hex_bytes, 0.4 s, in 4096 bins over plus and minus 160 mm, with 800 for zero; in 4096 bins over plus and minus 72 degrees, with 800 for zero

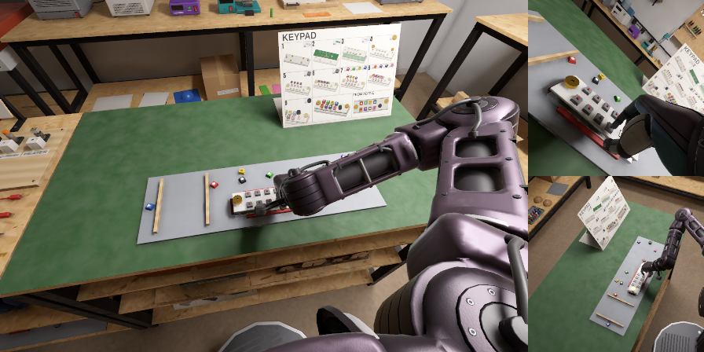R 42 501 314, 0 100 0, -16 0 99, 9, tips 12 24 104, 13 55 105, 5 36 61, -8 34 54, -18 33 49. Base. Head -24 52. Camera 558, 0 78 62, 100 0 0

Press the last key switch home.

7E57F689E800800800E328008008008008008007FF7F980E8007FE810800800800800800800800800
